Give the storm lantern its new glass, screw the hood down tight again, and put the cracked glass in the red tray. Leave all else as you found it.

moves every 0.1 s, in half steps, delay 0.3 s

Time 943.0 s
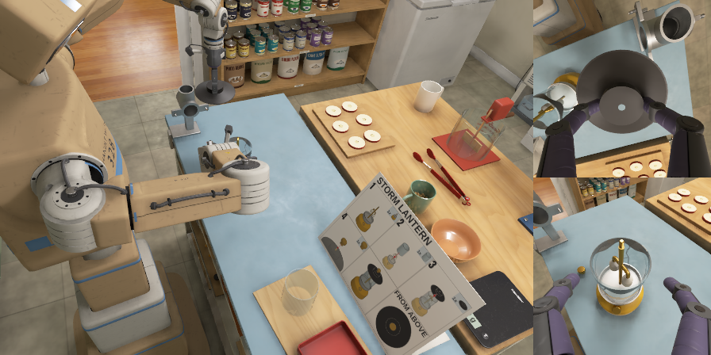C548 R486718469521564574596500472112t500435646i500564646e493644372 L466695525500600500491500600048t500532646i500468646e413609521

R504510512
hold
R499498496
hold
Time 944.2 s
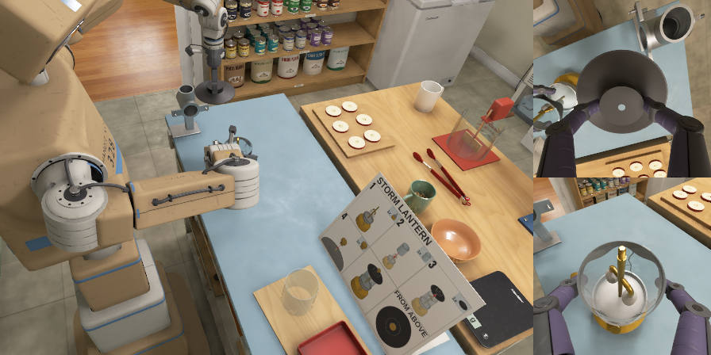C548 R488725477521564574596500472088t500446646i500551646e489649378 L466695525500600500491500600048t500532646i500468646e413609521

Rt500521500i500468496
Rt500521500i500470496
R497494496t500522499i500469495
R497482496t500521499
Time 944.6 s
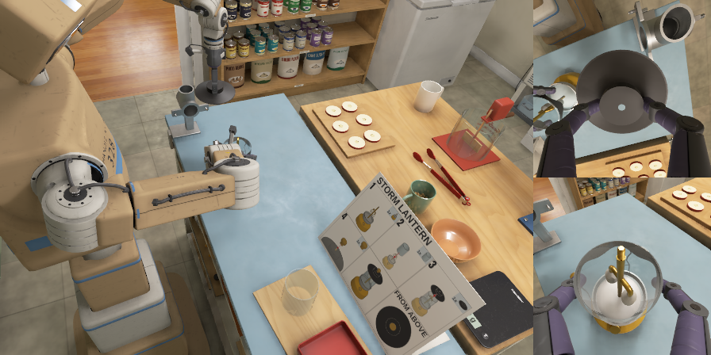C548 R488725477521564574596500472085t500445647i500547646e489649378 L466695525500600500491500600048t500532646i500468646e413609521

R500468498
R500456498t500520499
R497446496
R497430496
R500414498
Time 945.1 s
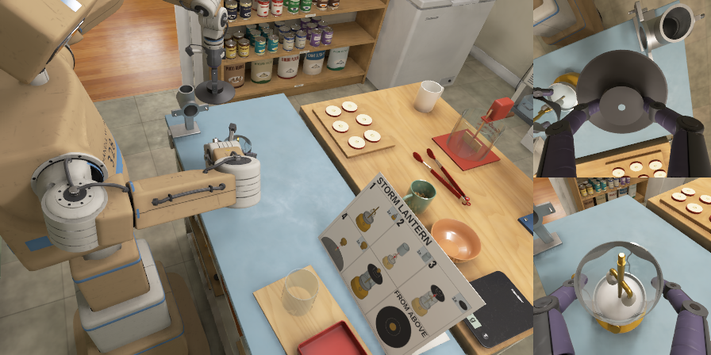C548 R488722477521564574596500472084t500446646i500547646e490647378 L466695525500600500491500600048t500532646i500468646e413609521

R500406498
R497406496
R497406496
R501412492498502500500
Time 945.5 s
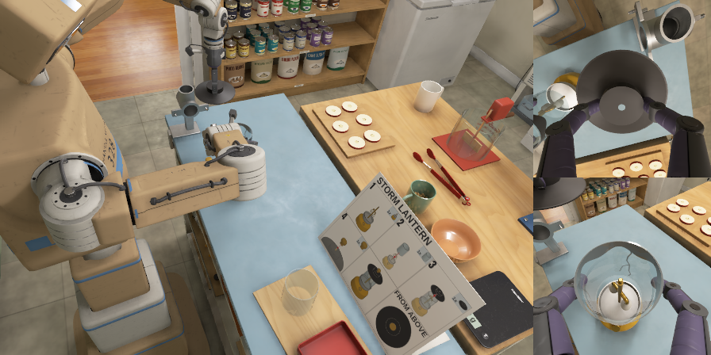C548 R488707477521564574596500472084t500446646i500547646e492637377 L466695525500600500491500600048t500532646i500468646e413609521

R515430465498512500500
R528452435500522500500
R539478411500528500500
R545500398500532500500e514484449
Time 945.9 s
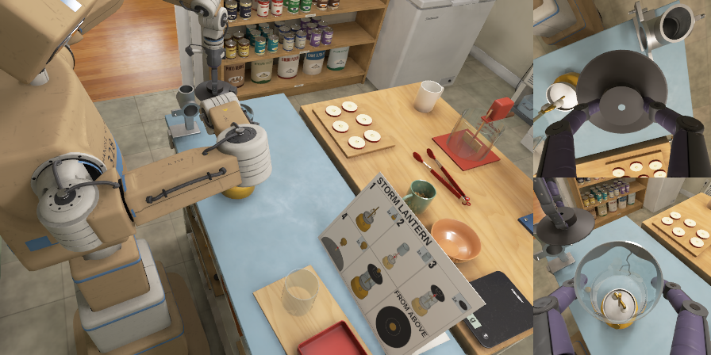C548 R488688476522564573596500472084t500446646i500547646e493624375 L466695525500600500491500600048t500532646i500468646e413609521

R546510396500534500500
R546516396500534500500
R548518395498532498500
R547520398498532498500
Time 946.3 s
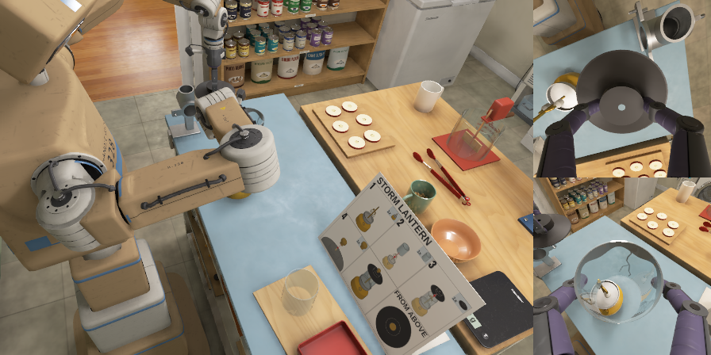C548 R497683459535564568589500454084t500446646i500547646e496618364 L466695525500600500491500600048t500532646i500468646e413609521

R546520394498532500500
R546520394500532500500
R546522396500532500500e504506451
R546522396498534500500
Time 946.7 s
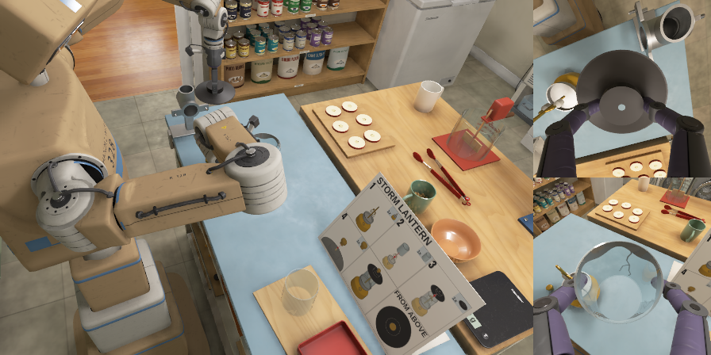C548 R507686439549564559577500436084t500446646i500547646e498618353 L466695525500600500491500600048t500532646i500468646e413609521

R546520396498532500500
R546520396500532500500
R544520396500532500500
R545518398498532498500
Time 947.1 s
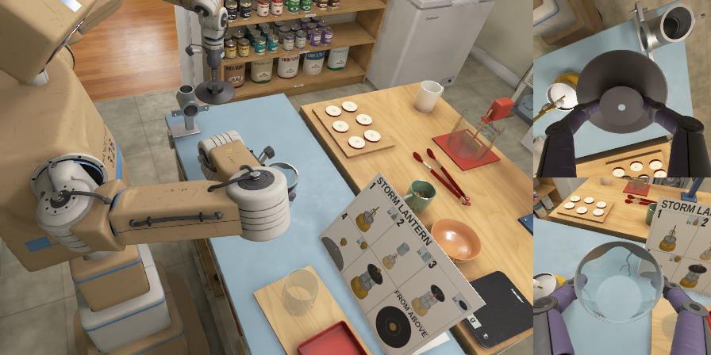C548 R519692414562564544558500418084t500446646i500547646e499619342 L466695525500600500491500600048t500532646i500468646e413609521

R545518398498532498500e489516445
R543518402500530500500e486514439
R545518400500532500500e478516439
R545518398500532500500e479516443
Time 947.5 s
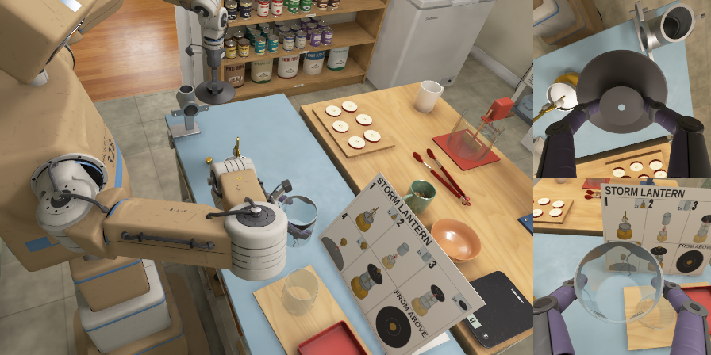C548 R530697391571564528537500407084t500446646i500547646e498623327 L466695525500600500491500600048t500532646i500468646e413609521

R545518398500530498500
R545516402500530498500
R547518399498532500500
R545520402500530500500
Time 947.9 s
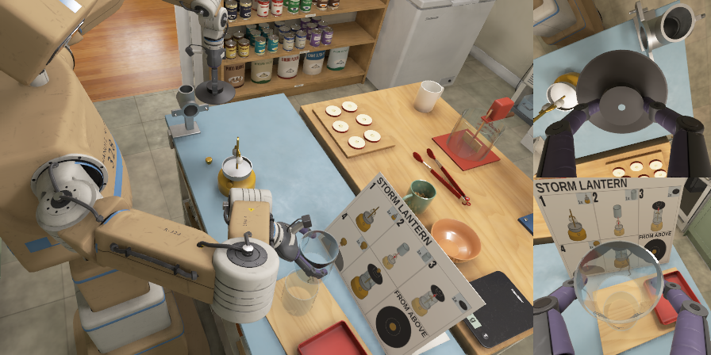C548 R541702369576565511514500401084t500446646i500547646e494627313 L466695525500600500491500600048t500532646i500468646e413609521

R542528404500530500500
R539538413500528498500
R530552433500520498500
R519560454500514500500e506534509
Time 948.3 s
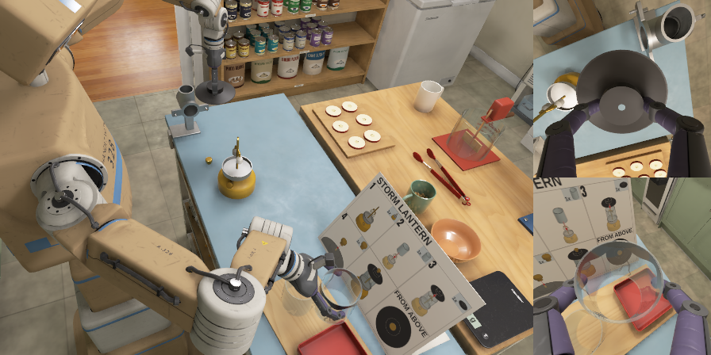C548 R550706349576565495494500400084t500446646i500547646e488630303 L466695525500600500491500600048t500532646i500468646e413609521

R510566474500508500500e506544515
R502568488500504498500e509544521
R497562496
R496550503
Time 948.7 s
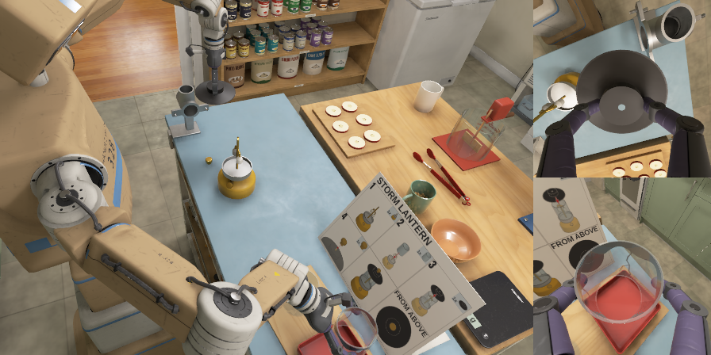C548 R559718330574565480474500403084t500446646i500547646e488636302 L466695525500600500491500600048t500532646i500468646e413609521

R495526505
R495506505
hold
hold
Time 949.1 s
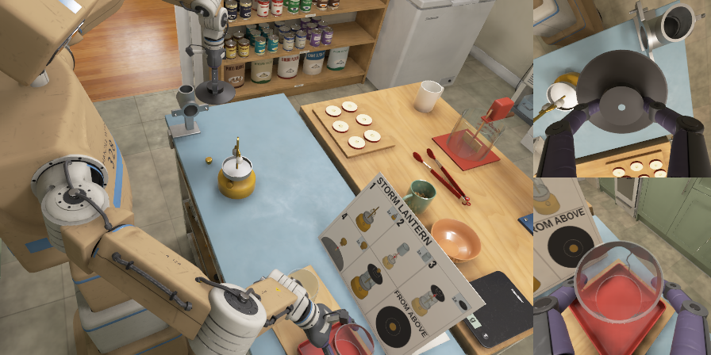C548 R561732328574564478472499404084t500446646i500547646e489644306 L466695525500600500491500600048t500532646i500468646e413610521

hold
hold
R496494503
R495494505
R495494505
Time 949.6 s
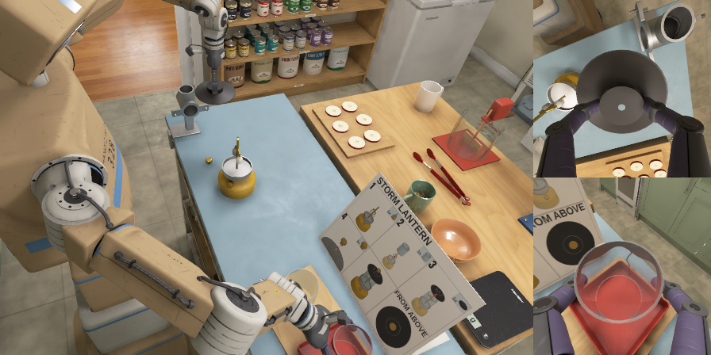C548 R560734328574564479473500404084t500446646i500547646e490645307 L466695525500600500491500600048t500532646i500468646e413610521

hold
hold
R496498501
R496512501
